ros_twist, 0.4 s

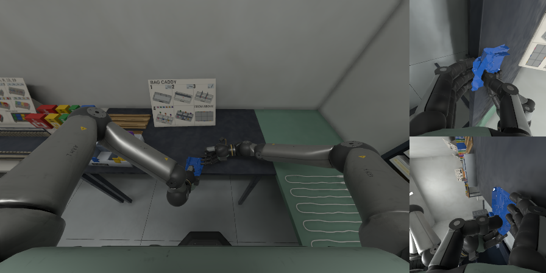R 534 21 833, 1 98 -21, 0 -21 -98, 20, tips 0 27 111, 23 65 146, 0 64 147, -23 64 147. L 453 62 770, 69 -14 -71, 72 -1 69, 1, tips 0 10 145, 23 -11 147, 0 -8 147, -23 -10 147. Base. Head 0 49. Camera 132 -1 1431, 66 0 -75, 0 -100 0

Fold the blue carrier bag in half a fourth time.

right_twist: {linear: {x: 0.000, y: 0.001, z: 0.001}, angular: {x: 0.00, y: 0.00, z: 0.00}}
right_gripper: {position: 0.021}
right_thumb: {thumb_x: 0.000, thumb_y: 0.000, thumb_z: 0.000}
right_index: {index_x: 0.000, index_y: -0.006, index_z: 0.005}
right_middle: {middle_x: 0.000, middle_y: 0.000, middle_z: 0.000}
right_ring: {ring_x: 0.000, ring_y: 0.000, ring_z: 0.000}
left_twist: {linear: {x: 0.018, y: -0.003, z: 0.035}, angular: {x: -0.01, y: 0.39, z: -0.03}}
left_gripper: {position: 0.000}
left_thumb: {thumb_x: 0.000, thumb_y: 0.000, thumb_z: 0.000}
left_index: {index_x: 0.000, index_y: 0.000, index_z: 0.000}
left_middle: {middle_x: 0.000, middle_y: 0.000, middle_z: 0.000}
left_ring: {ring_x: 0.000, ring_y: 0.000, ring_z: 0.000}
cmd_vel: {linear: {x: 0.000, y: 0.000}, angular: {z: 0.000}}
head: {pan: 0.00, tilt: 0.00}
